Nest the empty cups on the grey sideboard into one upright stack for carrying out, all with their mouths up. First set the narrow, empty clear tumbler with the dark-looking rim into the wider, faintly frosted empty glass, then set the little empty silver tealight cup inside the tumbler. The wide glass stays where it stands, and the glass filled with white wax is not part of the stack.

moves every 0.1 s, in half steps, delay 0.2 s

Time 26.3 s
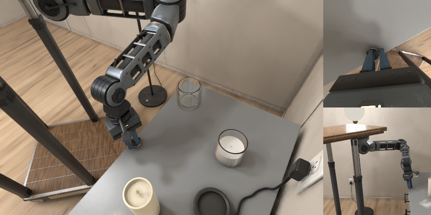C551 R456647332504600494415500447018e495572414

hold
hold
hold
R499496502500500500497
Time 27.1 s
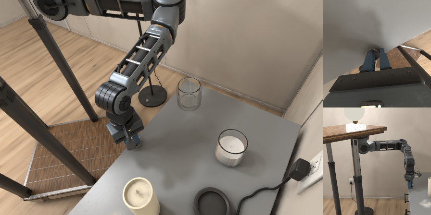C551 R456648332500600500415500447018e495571412

R497498500500500500497
hold
R497498500500500500497
hold
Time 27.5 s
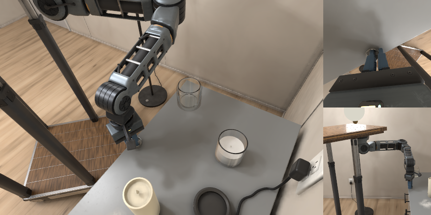C551 R456648332500600500415500447012e495571412

hold
hold
hold
hold
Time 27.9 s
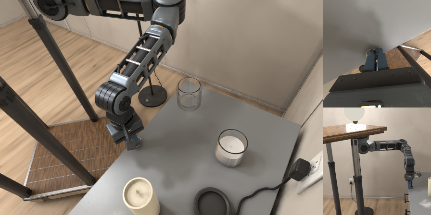C551 R456648332500600500415500447011e495571412

hold
hold
hold
hold
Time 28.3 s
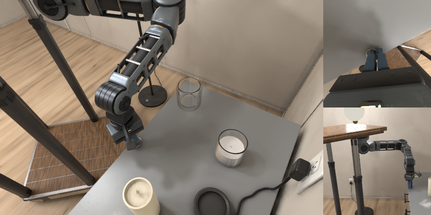C551 R456648332500600500415500447010e495571412

hold
hold
hold
hold
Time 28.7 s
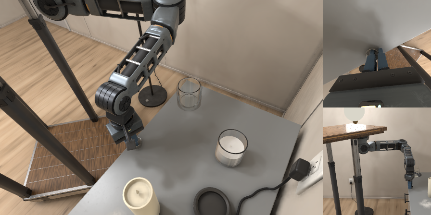C551 R456648332500600500415500447010e495571412

hold
hold
hold
hold
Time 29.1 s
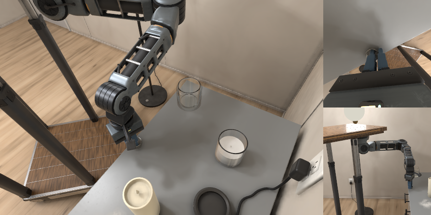C551 R456648332500600500415500447010e495571412

hold
hold
hold
hold
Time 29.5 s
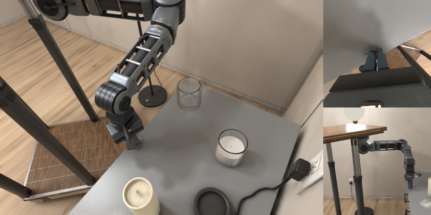C551 R456648332500600500415500447010e495571412

hold
hold
hold
hold
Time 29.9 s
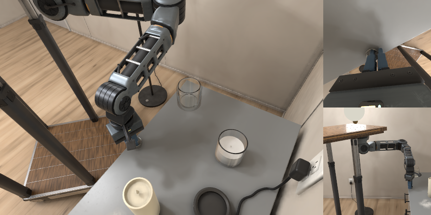C551 R456648332500600500415500447010e495571412

hold
hold
hold
hold
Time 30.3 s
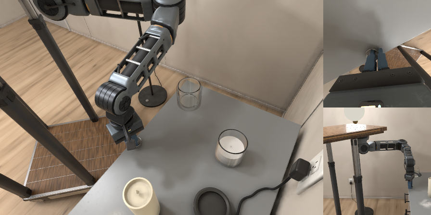C551 R456648332500600500415500447010e495571412

hold
hold
hold
hold
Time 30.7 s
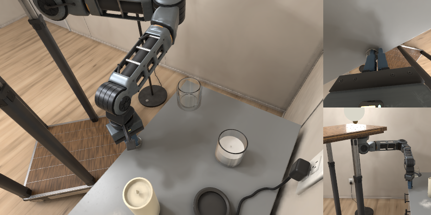C551 R456648332500600500415500447010e495571412

hold
hold
hold
hold
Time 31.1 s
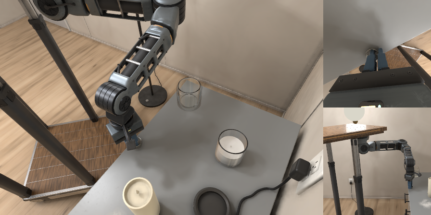C551 R456648332500600500415500447010e495571412

hold
hold
hold
hold
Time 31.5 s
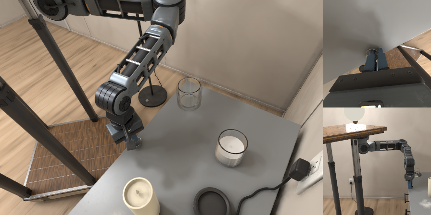C551 R456648332500600500415500447010e495571412

hold
hold
hold
hold
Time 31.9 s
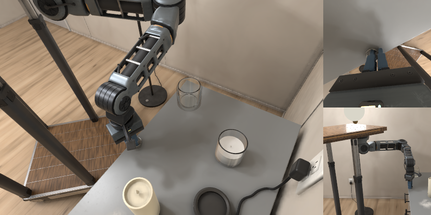C551 R456648332500600500415500447010e495571412

hold
hold
R500476500
R500452500
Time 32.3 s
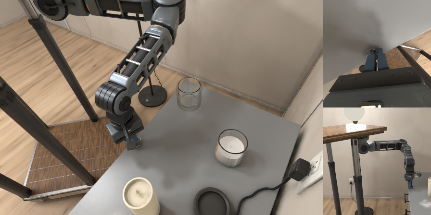C551 R456648332500600500415500447010e495571412

R502426504500498500500e503454508
R503412508
R508402509500498500500
R514402514500496500500e501442524
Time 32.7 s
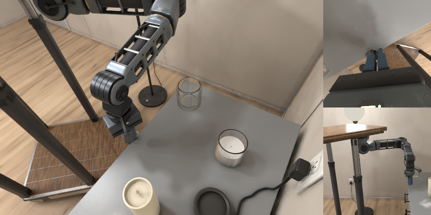C551 R457634333500600500415500447010e495563413

R532416530
R549432547501496498500
R561454557
R569472564500496500500e502488584
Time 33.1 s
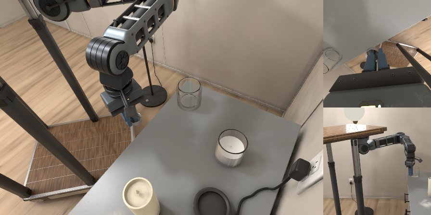C551 R464617339500600499417500444010e496553423

R572486567e500494587
R574492568500496500500e497500584
R574496568e494504579
R574496568501498498500e490502573
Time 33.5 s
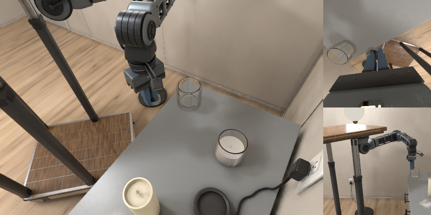C551 R480613352500600499418500442010e496551441

R572498567503496500500e490508568
R572502567e488508563
R567508563500498500500e486506559
R558514555500498500500
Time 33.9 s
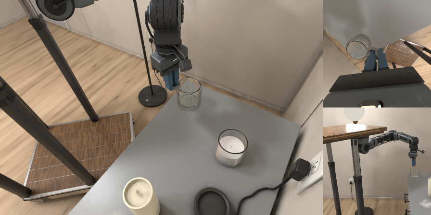C551 R496613366500600500420500441010e495553456

R539516538
R520514520501498498500
R509508508
R503504503
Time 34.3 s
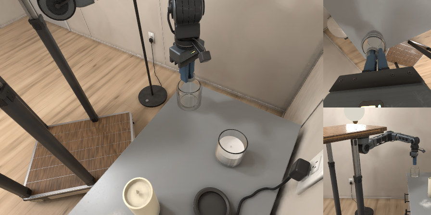C551 R506617375500600500420500440010e493555464

R500500503
hold
hold
hold
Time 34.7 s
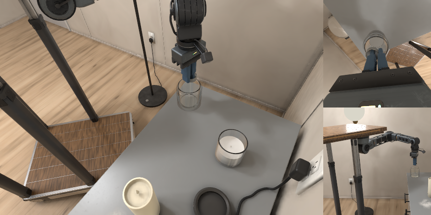C551 R507618375500600500421500439010e493556464

hold
hold
hold
hold
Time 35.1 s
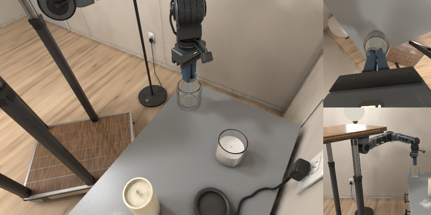C551 R506618375500600500421500439010e493556464

hold
hold
hold
hold
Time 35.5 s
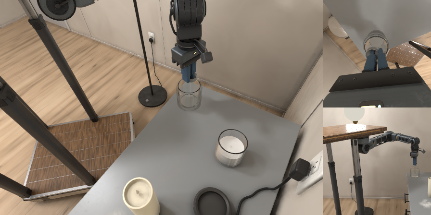C551 R506618375500600500421500439010e493556464

hold
R497520497
R495544496497500500500
R495558496e503534497
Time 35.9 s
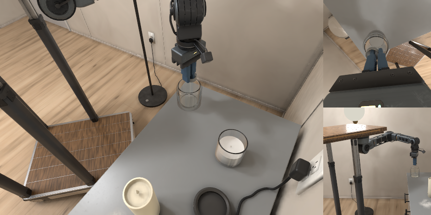C551 R506619375500600500421500439010e493557464

R497560497
R498562499
R497560500
R497546500
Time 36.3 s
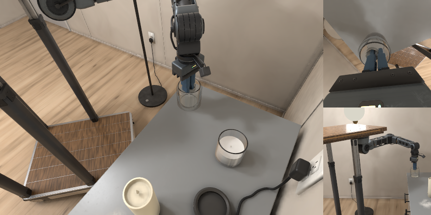C551 R506633374500600499421499439010e493565464

R498532499
R500522500501500498500
R499516502501500498505e501502496
R498508499
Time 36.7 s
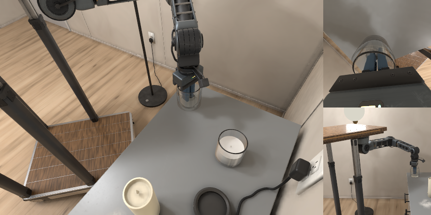C551 R506642374500600499421500439010e493570463

R498500499500500500500
hold
R499496502
hold
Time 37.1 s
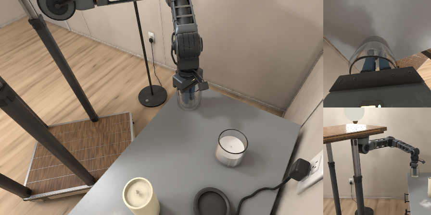C551 R506643374500600500420500439015e494570463

hold
hold
R498482499
R498464499
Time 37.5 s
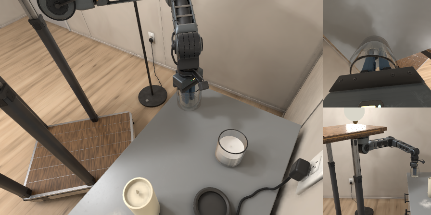C551 R506643375500600500420500439015e493570463

R497450500
R497440500
R498422499
R498408499498500499540e496446507
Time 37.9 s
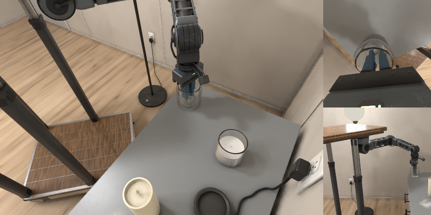C551 R506634375500600500421500439015e493565464

R500412497489500491540e490452521
R501424496480500483540e483470541
R499434502473500479540e475484560
R494438508471500478540
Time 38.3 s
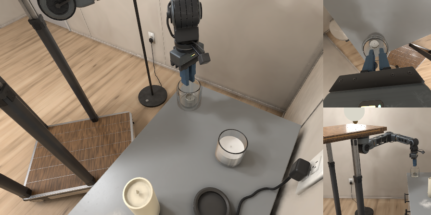C551 R506616374507599492421500439022e492556468

R488444514473500479540
R486446514476500479540
R487456512480500483540
R489468509485500487536
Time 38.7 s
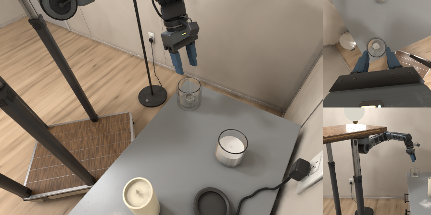C551 R505604376522594472421500439058e485555482

R493482505
hold
hold
hold
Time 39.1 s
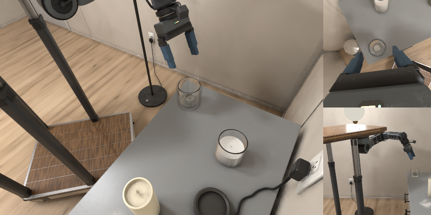C551 R503600378527590466421500439093e482556487

hold
hold
hold
hold
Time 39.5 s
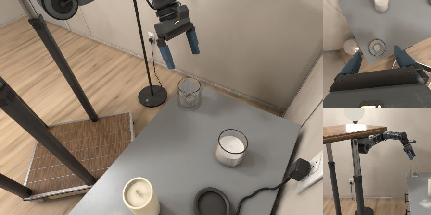C551 R503600378527590466421500439094e482556487

R498496499498500499500
hold
hold
hold
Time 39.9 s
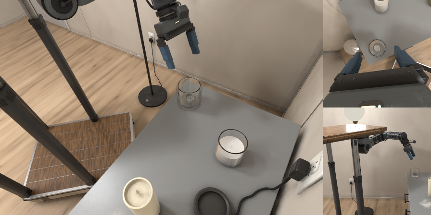C551 R503600378527590465421500439094e482556488

hold
hold
hold
hold
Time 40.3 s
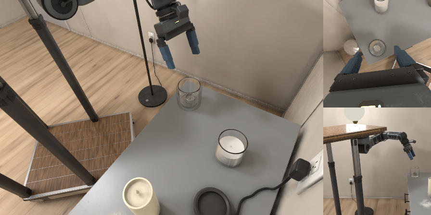C551 R503600378527590465421500439094e482556488

hold
hold
hold
hold
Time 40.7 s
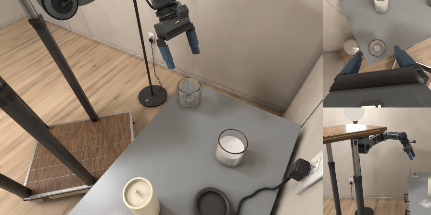C551 R503600378527590465421500439094e482556488

done
